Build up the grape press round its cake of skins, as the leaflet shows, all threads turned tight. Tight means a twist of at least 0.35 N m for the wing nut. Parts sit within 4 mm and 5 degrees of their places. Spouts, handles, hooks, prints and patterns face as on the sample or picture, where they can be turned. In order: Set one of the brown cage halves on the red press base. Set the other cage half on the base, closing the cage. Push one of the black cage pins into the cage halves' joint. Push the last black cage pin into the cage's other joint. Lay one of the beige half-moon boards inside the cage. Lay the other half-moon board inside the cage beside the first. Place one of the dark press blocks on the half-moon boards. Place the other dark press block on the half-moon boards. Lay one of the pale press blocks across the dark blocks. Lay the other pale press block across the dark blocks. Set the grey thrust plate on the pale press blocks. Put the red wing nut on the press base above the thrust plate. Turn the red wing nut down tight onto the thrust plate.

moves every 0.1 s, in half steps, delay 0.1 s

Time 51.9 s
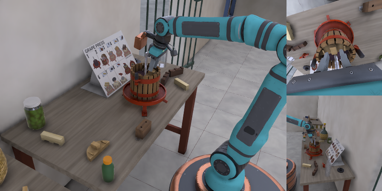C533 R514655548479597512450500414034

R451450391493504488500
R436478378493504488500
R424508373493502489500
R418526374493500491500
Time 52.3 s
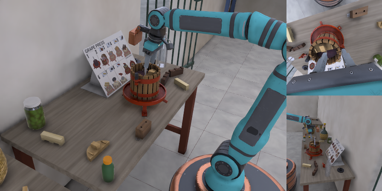C533 R507646534485598510448501415048

R414540378493500491500
R414546380
R412552382494500494500
R414554382494500496500
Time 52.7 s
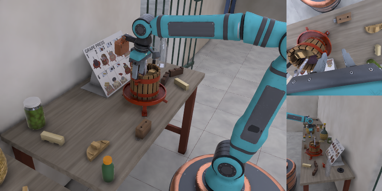C533 R494651515491599507448501415048

R412558382494500496500
R413558384494500496500
R413560384494500496500
R415562384494500496500
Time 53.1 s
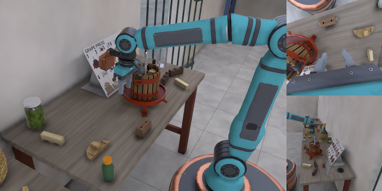C533 R480659496494600505448501415048

R415564384494500496500
R417568386496500496500
R419574388496502496500
R423580393496502496500
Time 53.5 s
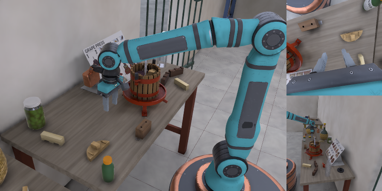C533 R466669478497600503448501415048

R432590405494502496500
R445596420
R463590447
R482578473
